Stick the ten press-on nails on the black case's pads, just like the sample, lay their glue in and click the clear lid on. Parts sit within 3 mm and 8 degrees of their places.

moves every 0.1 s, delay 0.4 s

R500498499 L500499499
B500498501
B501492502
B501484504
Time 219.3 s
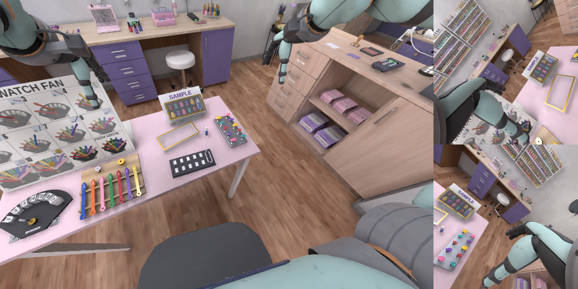C555 R542548348500600500477500597081t513490603i518589604m503590605e611507285 L436550321500600500523500403081t513510603i518411604m503410605e383526257

B502475506
B503467508
R505500500 L505497500 B504460509
B504454511
R501499499 B504448513
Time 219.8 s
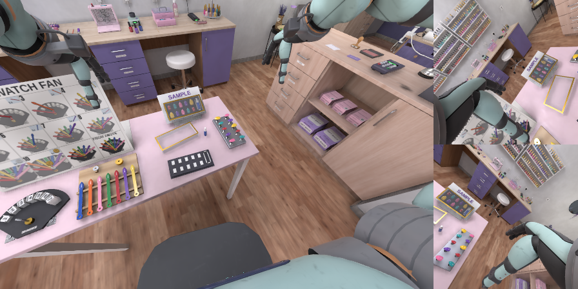C555 R542548348501600500477500597081t513490603i518589604m503590605e612507285 L437550321501600500523500403081t513510603i518411604m503410605e383526257

B505443514
B506438515
B506435516
B506432516
B506431517
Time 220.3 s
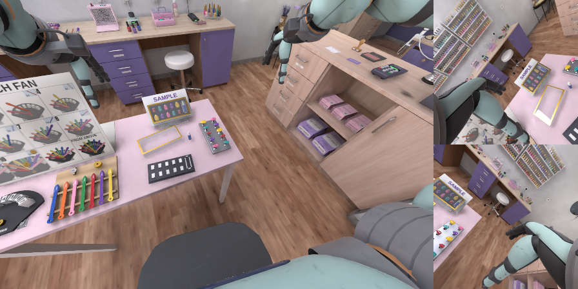C555 R542548348500600500477500597081t513490603i518589604m503590605e609507284 L436550321500600500523500403081t513510603i518411604m503410605e380526257

B506430517
B506430517
B506432517
B506434516
B506437515
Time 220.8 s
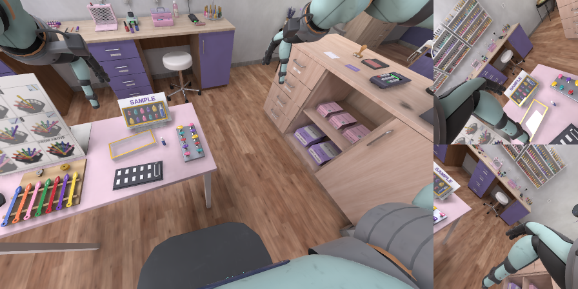C555 R542548348500600500477500597081t513490603i518589604m503590605e608507284 L436550321500600500523500403081t513510603i518411604m503410605e379526256

B506441514
B505447513
B504452512
B504459510
B503466508
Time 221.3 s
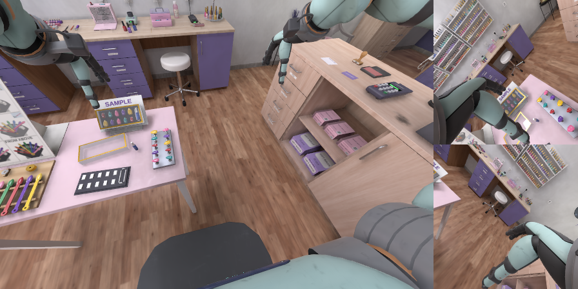C555 R542548348500600500477500597081t513490603i518589604m503590605e608507284 L436550321500600500523500403081t513510603i518411604m503410605e379526256

B502473507
B501481505
B501490502
hold
hold
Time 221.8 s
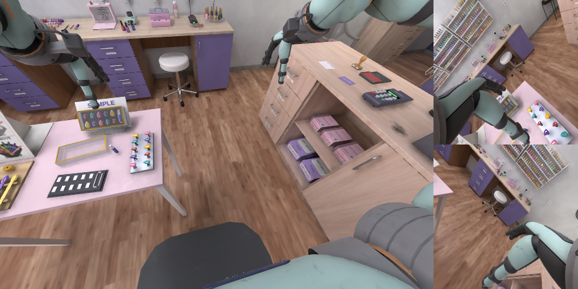C555 R542548348500600500477500597081t513490603i518589604m503590605e609507284 L436550321500600500523500403081t513510603i518411604m503410605e380526256

hold
hold
hold
hold
hold
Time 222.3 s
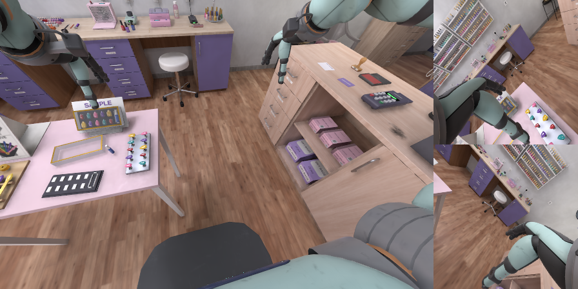C555 R542548348500600500477500597081t513490603i518589604m503590605e611507286 L436550321500600500523500403081t513510603i518411604m503410605e383526256

hold
hold
Lm500503500
Li498500500m500520498
Li496500500m500543484
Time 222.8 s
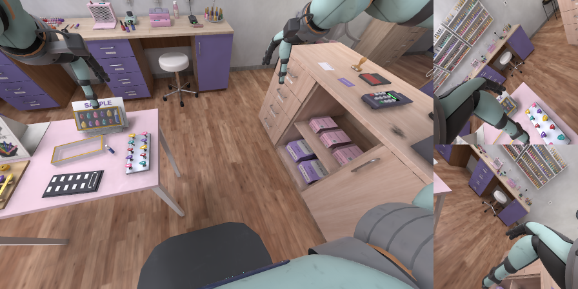C555 R542548348500600500477500597081t513490603i518589604m503590605e611507285 L436550321500600500523500403081t513510603i518411604m503410605e382526257

Li496500500m501547463
Li497500500m502530463
Lm501511476
hold
Lm500501495
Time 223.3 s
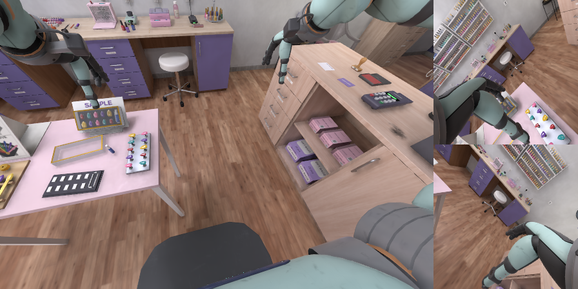C555 R542548348500600500477500597081t513490603i518589604m503590605e611507285 L436550321500600500523500403071t513510603i515411604m503443597e382526257

hold
L500501499
L501508500500502501500e501511505
L503518502500504502500e502525510
L503528503500505503500e502539512
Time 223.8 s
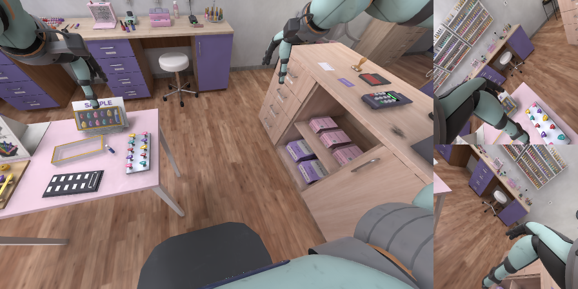C555 R542548348500600500477500597081t513490603i518589604m503590605e611507285 L436550321500600500523500403061t513511603i513411604m505463564e383526257

L502537503500505502500e503551510
L501543501500504501500e504561506
L497544498501501500500e507567499
L492543494501498499500e509570491
L488540491501496498500e510566483
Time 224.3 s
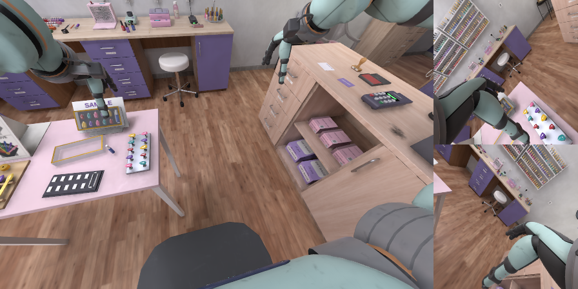C555 R542548348500600500477500597081t513490603i518589604m503590605e611507285 L437560323497600500517500402061t513511603i513411604m505463562e383536260

L486536489501494498500e511558479
L485529488500493499500e511545480
L488521490499494500500e509531484
L493511494e506517491
L498503497500499500500
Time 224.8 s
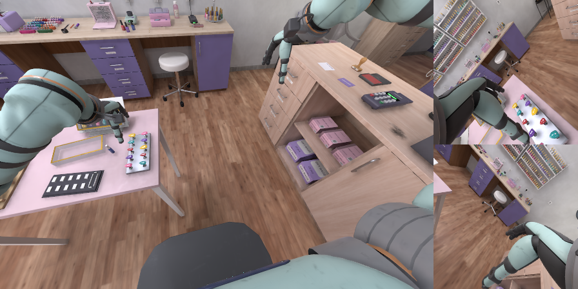C555 R542548348500600500477500597081t513490603i518589604m503590605e611507285 L434584321499600501519501402061t513511603i513411604m505463562e386571257

hold
hold
hold
hold
L500498499
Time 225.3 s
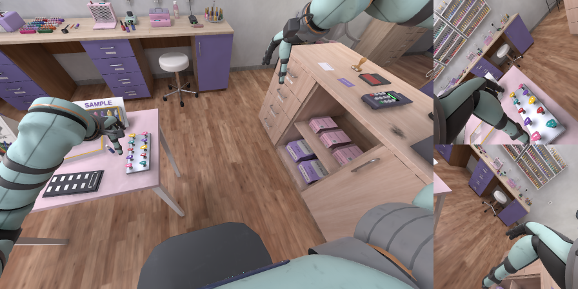C555 R542548348500600500477500597081t513490603i518589604m503590605e611507285 L429592317500600500526500403061t513511603i513411604m505463562e390586249

L500497499
L500496498
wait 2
L496505508t500499500i500501500
L491513518500501500500t500494501i500506501
L487519526t500488501i500511501
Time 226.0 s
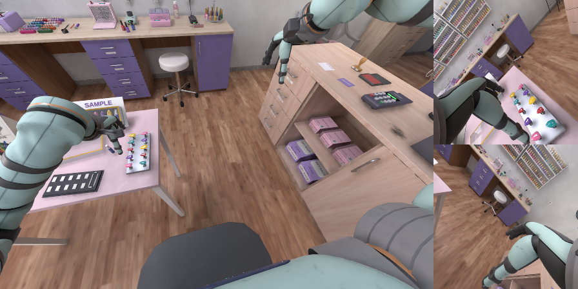C555 R542548348500600500477500597081t513490603i518589604m503590605e611507285 L429591317500600500526500403061t513511603i513411604m505463562e389585249

L485522532500501501500t500485501i500515501
L484524534t500487500i500514500
L484523533501502500500t500488500i500513500
L486518527t500487500i500512500
L490513520t500494500i500505500
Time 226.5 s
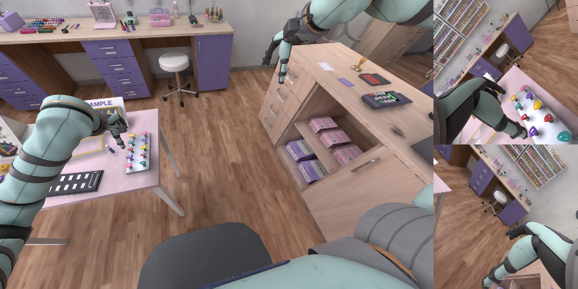C555 R542548348500600500477500597081t513490603i518589604m503590605e611507285 L425598326500600499525499403048t513502604i513420605m505463562e392588250

L493509513t500489499i500510499m500500499
L496506508t500501500i500502500m501500500
L498502503t500497500i500504500
Lt500496499i500505499
Lt502478494i503521493m500500498
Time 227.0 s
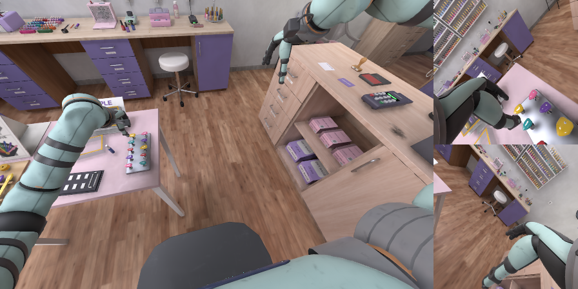C555 R542548348500600500477500597081t513490603i518589604m503590605e611507285 L418608340500600499523499403023t513486605i513437605m505463562e396590254

Lt500498500i499500500m499500500
L500500499t501491498i501507498m500500499
L500508500500501501500t499509503i498489504m500500501
L500516500
L500517499501501500500
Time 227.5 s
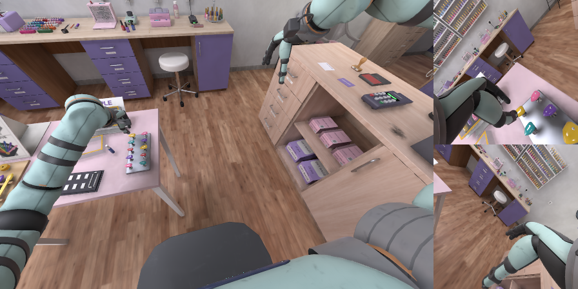C555 R542548348500600500477500597081t513490603i518589604m503590605e611507285 L417610343500600500523500403002t514472602i515452602m506463561e397590254

L500513499501502500500i499497500
L500508499
L500505499
L500502499
hold
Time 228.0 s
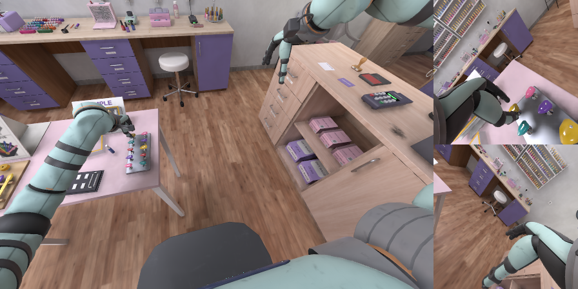C555 R542548348500600500477500597081t513490603i518589604m503590605e611507285 L417617343499600500521500402014t513479605i513442606m505463562e398592253

hold
Lt500495500i500503500
Lt500493500i500505500
Li500505500
Lt500498499i500502499
Lt501495499i501504499m500500499
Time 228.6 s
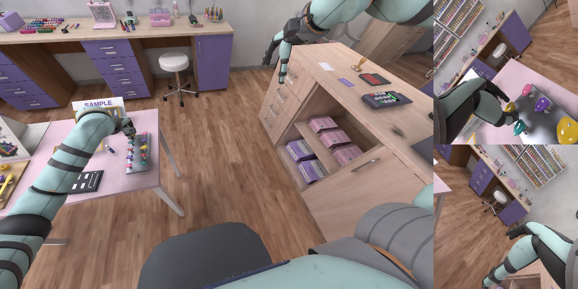C555 R542548348500600500477500597081t513490603i518589604m503590605e611507285 L417619343499600500520500402015t513480605i513442605m505463562e398593252

Lm500500497
Lt500496499
L500496499m500500497
L500492499i500504499
L500486499m500500498
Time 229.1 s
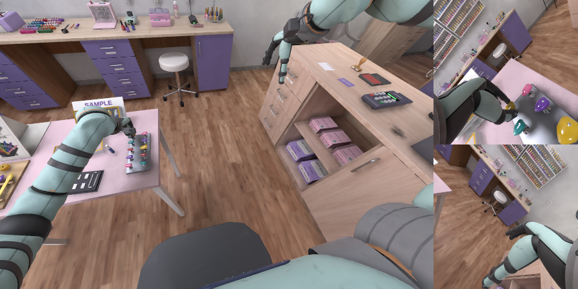C555 R542548348500600500477500597081t513490603i518589604m503590605e611507285 L417619343499600500520500402006t513473604i513447605m505463562e398593252

L500483499
L500488499
hold
hold
hold
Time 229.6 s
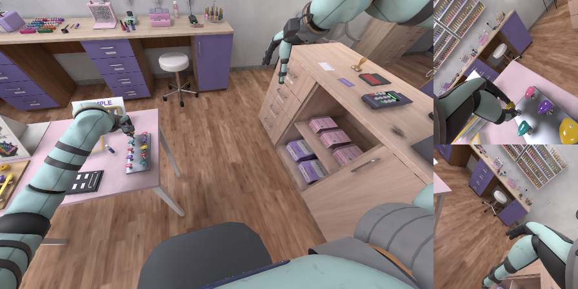C555 R542548348500600500477500597081t513490603i518589604m503590605e611507285 L417615343499600500521500402005t513473604i513447605m506463558e398592253

L495495491500507500500
L490491481500516500500
L484491473500525500500
L480493468500531499500
L479496465499535499500e478492469
L480498465499536500500e484493473
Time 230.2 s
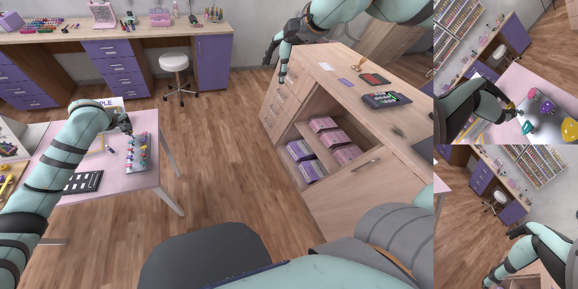C555 R542548348500600500477500597081t513490603i518589604m503590605e611507285 L416613342499600500516500401005t513473604i513447605m506463557e396591252

L480498466500536500500e486492477
L480498465500537499500e488490482
L479499465499537499500e490490487
L479499465499536500500e492489492
L480502465499536500500
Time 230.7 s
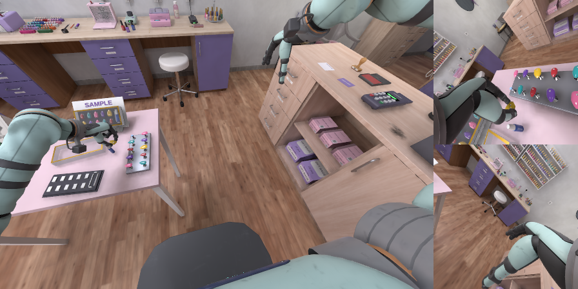C555 R542548348500600500477500597081t513490603i518589604m503590605e611507286 L407610326499600500460500408005t513473604i513448605m506463557e384586236

L481505467499535500500
L484508473499528500500
L489509481499520500500
L493507487499511500500
L496504491
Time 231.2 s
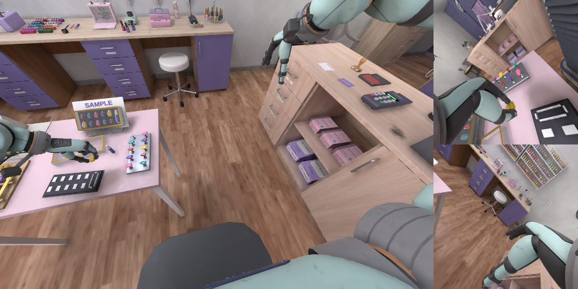C555 R542548348500600500477500597081t513490603i518589604m503590605e611507286 L396611307500600501411500454005t513473604i513448605m506463557e378581228

L499502495
hold
hold
hold
hold
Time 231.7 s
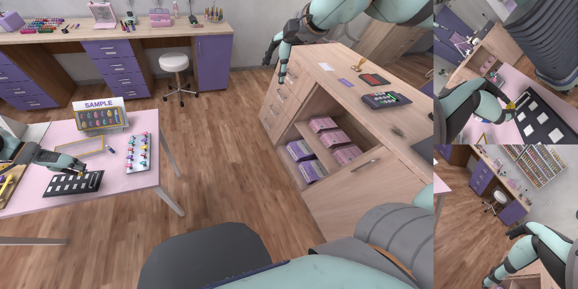C555 R542549348500600500477500597081t513490603i518589604m503590605e611507286 L390615298500600500401500484005t513473604i513448605m506463557e377579225

L497502500
L494505501
hold
L499500499
hold
hold
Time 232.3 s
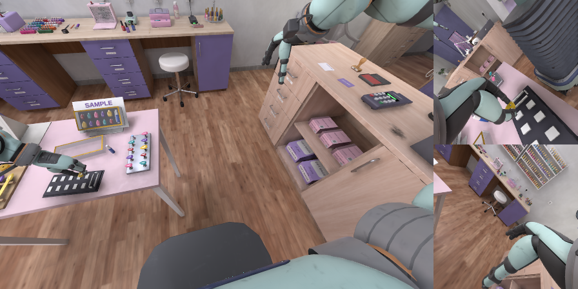C555 R542548348500600500477500597081t513490603i518589604m503590605e611508286 L389617298500600500401500484005t513473604i513448605m506463557e377580226

L501505500
L501511500
L501511500
L501507499
L501504499500500501500
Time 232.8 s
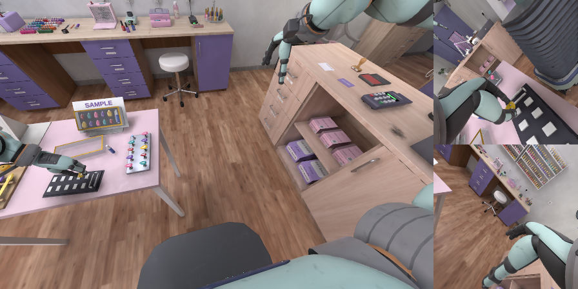C555 R542548348500600500477500597081t513490603i518589604m503590605e611508286 L388618298500600500401500484005t513473604i513448605m506463557e377580226

L501502499
hold
hold
hold
Lt500502500i500499500
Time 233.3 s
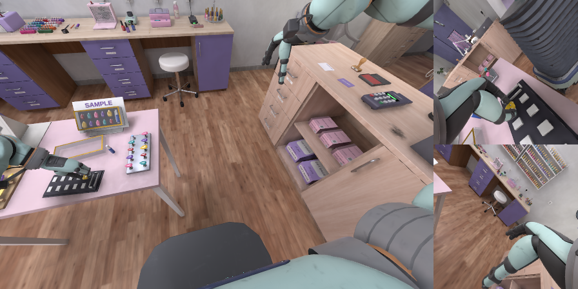C555 R542548348500600500477500597081t513490603i518589604m503590605e611507286 L388623298500600500401500484005t513473604i513448605m506463557e379583226

hold
hold
Lt500502500i500499500
hold
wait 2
Li500498500
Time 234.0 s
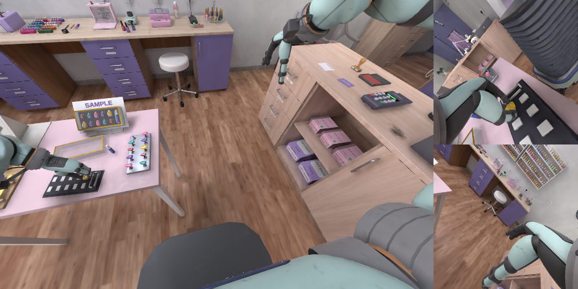C555 R542548348500600500477500597081t513490603i518589604m503590605e611507286 L388623298500600500401500484008t513475604i513447605m506463557e379583226

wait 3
L500491499i499498500
L501483500500499500500i499499500
L503479501500493500500i501500500
L506478503500485500500i501500500e497498493
L512478508501476500500
L518480513501469500500i501500500
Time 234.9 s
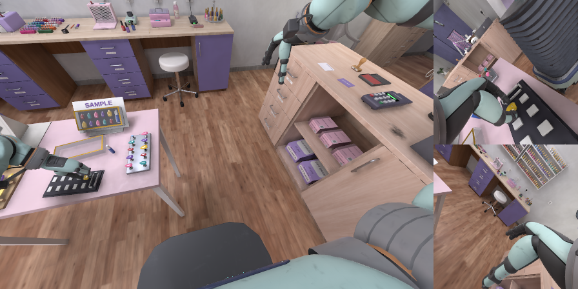C555 R542548348500600500477500597081t513490603i518589604m503590605e611508286 L388622298500600500401500484010t513477604i513445605m506463557e379582226

L523486518500466500500
L526493521500465499500
L528497522501465499500e507512504
L528498522501464500500i501500500e509513509
L528499521501464500500e509511515
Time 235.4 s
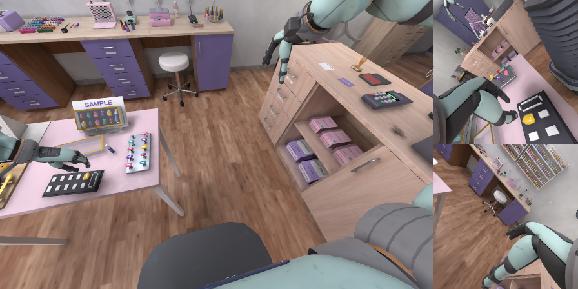C555 R542548348500600500477500597081t513490603i518589604m503590605e611507285 L393611302499600500413499451010t513477604i514445605m506463557e377580222

L528499521501465500500e511510521
L529501521501465500500e515512528
L528501521501466500500i501500500e519513533
L522501518501473500500
L517501513501481500500
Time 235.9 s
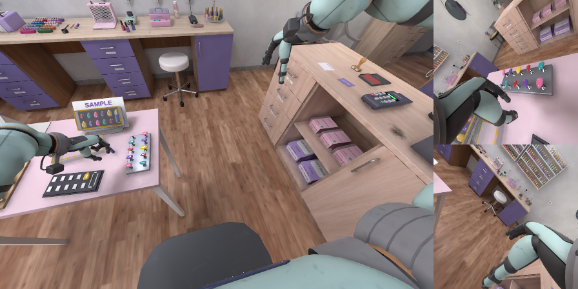C555 R542548348500600500477500597081t513490603i518589604m503590605e611507286 L407610314500600499462499408010t513477604i515445605m506463557e380585225

L512501508500489500500
L507500504i501500500
L503500501
hold
hold
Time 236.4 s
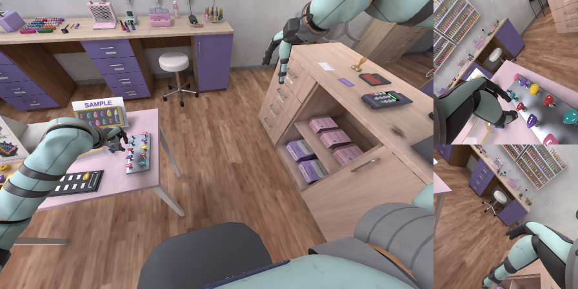C555 R542548348500600500477500597081t513490603i518589604m503590605e611507285 L420611324500600500515500401010t513477604i516445605m506463557e388590240

hold
L499506499501500500500i495498501m500500505
L498513499501499500500t501494499i497502500m500500504
L499513498t500501500i496498500m500500504
L499511498500499499500t500501500i499501500
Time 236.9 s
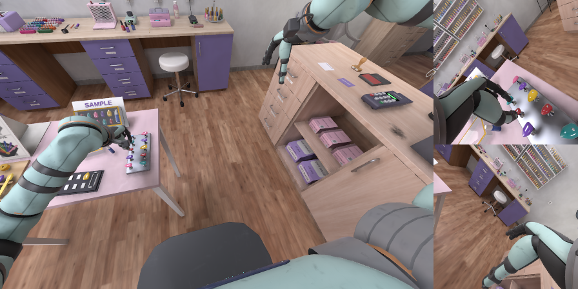C555 R542548348500600500477500597081t513490603i518589604m503590605e611507285 L422612326500600499518499402010t513477604i517445605m506463557e390591242

L499507499
L500504499501499500500
hold
L500499499500500500500
hold
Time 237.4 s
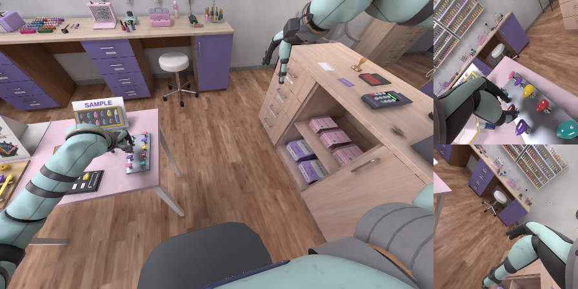C555 R542548348500600500477500597081t513490603i518589604m503590605e611507285 L421618326500600500520500402010t513476604i513444605m506463562e391593240

hold
Lt500496500i500505500
hold
Lt500496500i500506500
Lt500496500
Lt500499500i500503499
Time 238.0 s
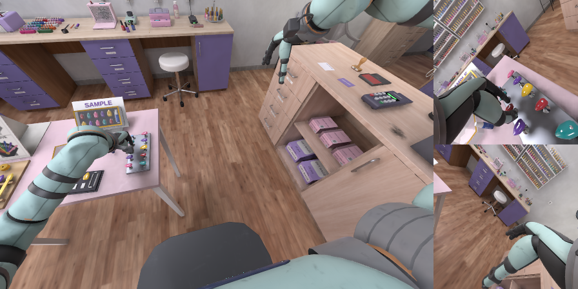C555 R542548348500600500477500597081t513490603i518589604m503590605e611507285 L421619326500600500520500402010t513477604i513445605m506463562e391594239

Lt500498499i501504498m500500498
L500497499m500500497
L500495499t501496499i501505499
L500490499i500504500m500500497
L500484499
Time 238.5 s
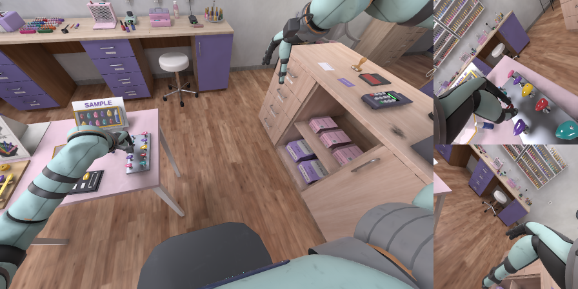C555 R542548348500600500477500597081t513490603i518589604m503590605e611507285 L421619326500600500520500402003t513472604i513450606m506463562e391594239

L500485499t500496499
L500492499
hold
hold
L494494493500507500500
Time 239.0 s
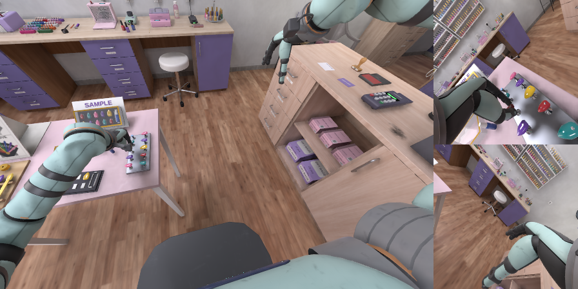C555 R542548348500600500477500597081t513490603i518589604m503590605e611507285 L421615326500600500520500402002t513472604i513451606m506463558e390593240

L488491485500516500500
L482491478500525500500
L478492473500531500500e478483467
L475494471500535500500e482484467
L475497472499536500500e486486471
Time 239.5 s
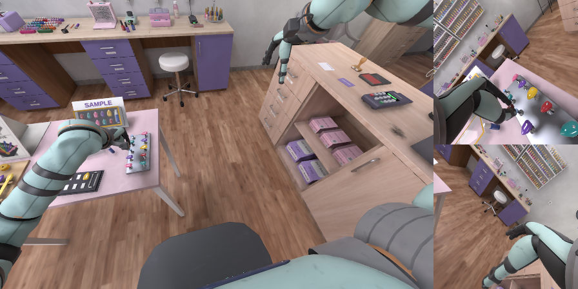C555 R542548348500600500477500597081t513490603i518589604m503590605e611507285 L420613325500600500516500401002t513472604i513452606m506463558e389591239

L476498472500536500500e489487477
L476498472500536500500e492489483
L475499472499536500500e494490490
L476500471499536500500e495490495
L477505472499536500500
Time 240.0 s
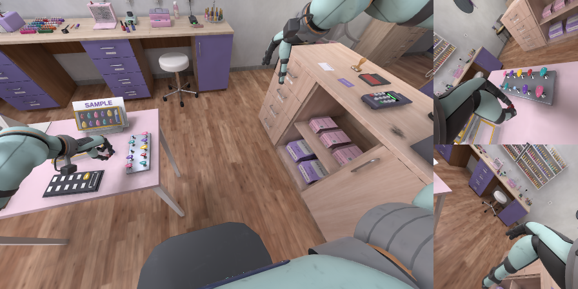C555 R542548348500600500477500597081t513490603i518589604m503590605e611508286 L409610311500600500460500409002t513472604i513452606m506463558e378583223

L478511474500534500500
L483513480500528500500
L489513486499520500500
L493509491499511500500
L496506494
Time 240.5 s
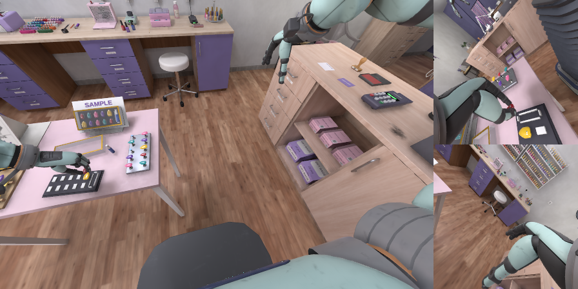C555 R542548348500600500477500597081t513490603i518589604m503590605e611507286 L396611296500600501411500454002t513472604i513452606m506463558e375577216

L499503496
hold
hold
hold
hold
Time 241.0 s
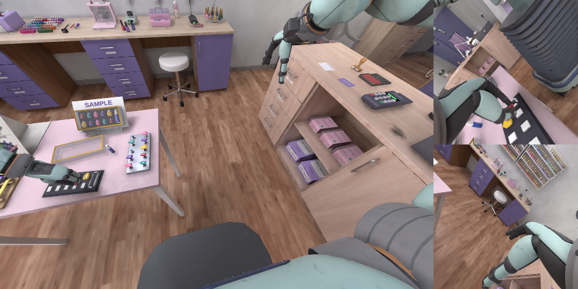C555 R542548348500600500477500597081t513490603i518589604m503590605e611507285 L390617289501600501401501484002t513472604i513452606m506463558e375577216

L500505500500500501500
L500511500
L500510500
L500507499499501500500
L500505499
L501502499
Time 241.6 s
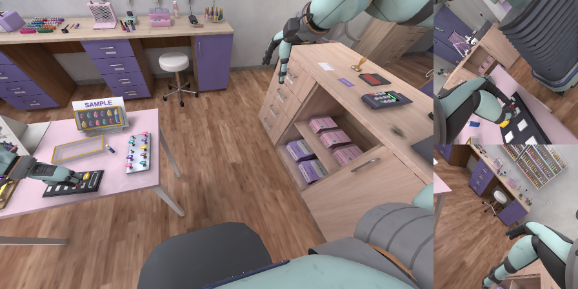C555 R542548348500600500477500597081t513490603i518589604m503590605e611507286 L390620289500600500401500484002t513472604i513452606m506463558e375578217

L501500499
hold
hold
Lt500502500i500499500
hold
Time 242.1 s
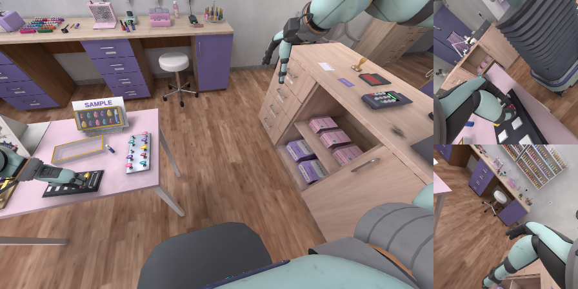C555 R542548348500600500477500597081t513490603i518589604m503590605e611507286 L390623289500600499401500485002t513472604i513452606m506463558e376580217

Li500499500
Lt500502500i500499500
Lt500501500
hold
Li501499500
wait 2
